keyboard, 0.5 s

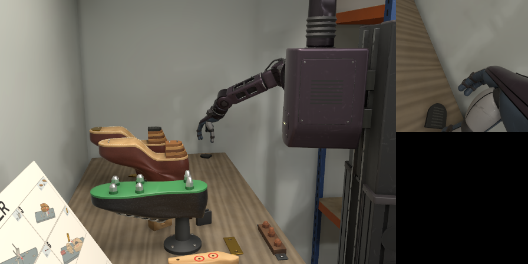R 31 375 1536, 0 100 0, -66 0 75, 58, tips 13 4 105, 20 74 106, 6 75 105, -9 34 55, -18 33 50. Base. Camera 456, 0 22 98, 100 1 0

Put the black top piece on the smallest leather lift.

> a3 f32 w2 k1
